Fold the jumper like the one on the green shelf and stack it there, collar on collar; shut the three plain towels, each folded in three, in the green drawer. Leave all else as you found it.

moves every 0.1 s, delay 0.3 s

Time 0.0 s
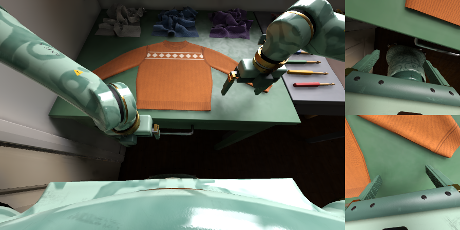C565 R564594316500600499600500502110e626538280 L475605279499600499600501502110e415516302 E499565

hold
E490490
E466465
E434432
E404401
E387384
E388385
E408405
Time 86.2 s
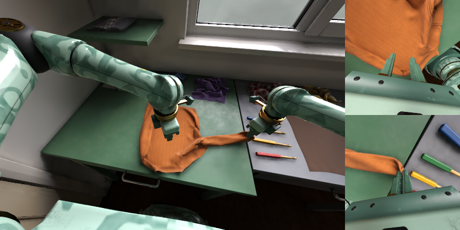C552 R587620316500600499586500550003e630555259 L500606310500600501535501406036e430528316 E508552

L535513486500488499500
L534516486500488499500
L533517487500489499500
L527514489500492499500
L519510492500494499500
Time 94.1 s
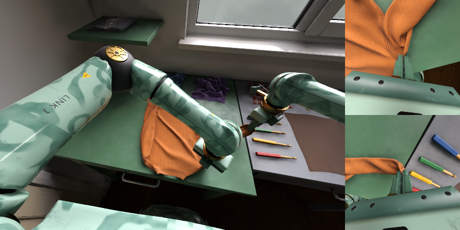C552 R585611320500600499586500550003e629552263 L534624288500600500576500434002e473537312 E508552

L500500498500499500500
hold
hold
R496495499 L500498499500499499500
R492489499 L500498499500498498500
R487483500501501500500 L499497500499497497500
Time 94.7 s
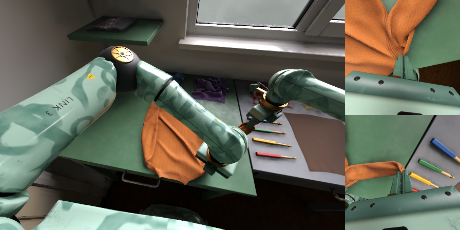C552 R584610322500600499586500550003e628551264 L536624284500600499579499439002e476536310 E508552

R483480500500502500500 L499496500499497496500
R481479500500502500500 L498496499499497496500
R480480500500502500500 L498496499499497496500
R480481501500502500500 L498496499499496495500
R479481501500502500500 L498496500500496495500
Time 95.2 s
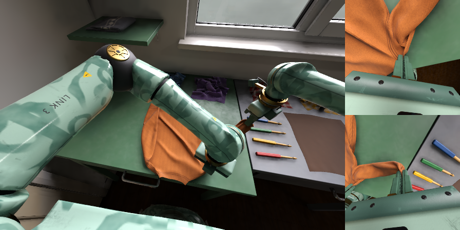C552 R579603322500600500587500549003e627548267 L536623284504600499581495442002e474536311 E508552

R478482502500503501500 L497496500499496495500
R478483502500503501500 L497496500499496495500
R478483502500502501500 L497497500498495495500
R477484502500502501500 L497496500497494495500
R476483503500503502500 L497495500497494494500
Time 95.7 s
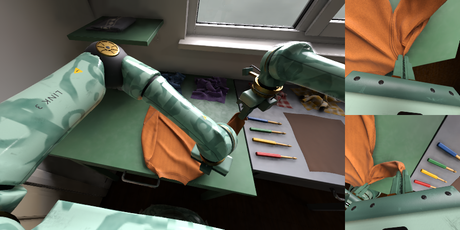C552 R568593323500600500589500545003e622542274 L534621284513599498584488447002e468535313 E508552

R475483503500503502500 L496495500498494494500
R475484503500502502500 L496496500498494494500
R475486503500502501500 L496496500497494494500
R474488503500503501500 L496496500497493493500
R474490503501503502500 L495497501497494493500
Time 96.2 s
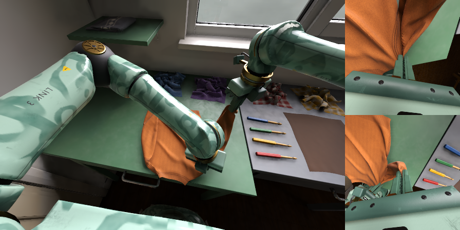C552 R556584324498600500591502541003e615536281 L533619284523597496587477457002e461536316 E508552

R474492503501503502500 L495497501497494494500
R474496503500503502500e482500512 L495498501497493494500
R472498503500503503500 L494499500497493494500
R472500503500504504500 L493499501496493494500
R471500503500504504500 L492499501495493495500
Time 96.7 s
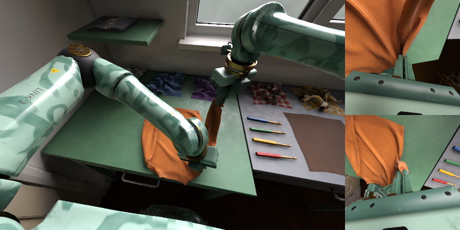C552 R541578326495600501593504535003e604531289 L530617285536593494588464470002e449540317 E508552

R471500503500504504500 L492499501495493495500
R471501503501504504500 L491499501495492494500
R471501504501504504500 L491499501495492494500
R472501504500504504500 L492499501495493494500
R472502503500504504500 L492499501495493494500
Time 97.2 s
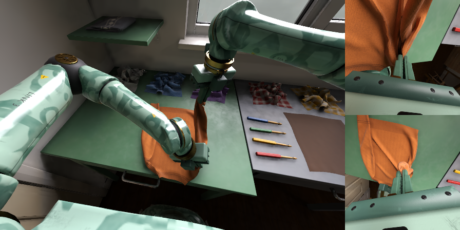C552 R527578328490599501595509529003e596531294 L527617285545589493587454483002e440545317 E508552

R473503503500505505500 L493499501496493495500
R474504503500505505500 L493500501496494496500
R475507503500505505500e484512505 L494502500496494497500
R474510503500505505500 L494502500495494497500
R474513503500505505500 L494503501495495497500
